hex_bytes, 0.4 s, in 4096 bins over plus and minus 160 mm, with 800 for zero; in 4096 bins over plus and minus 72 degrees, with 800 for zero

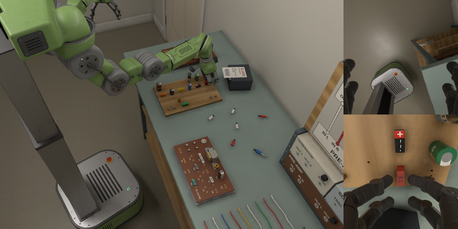R 192 1081 1115, 24 97 9, -34 0 94, 20, tips 19 -18 147, 18 18 147, -18 18 146, -18 -18 147. L -367 934 1465, 0 100 0, 100 0 -2, 126, tips 18 74 147, 18 -74 147, -18 -74 147, -18 74 147. Base. Camera 1124, -1 77 63, 100 1 0

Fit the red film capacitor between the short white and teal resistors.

80D7FA8358027F67F2D61800800800800800800800800800800800800800800800800800800000800800800800800800800800800800800800800800800
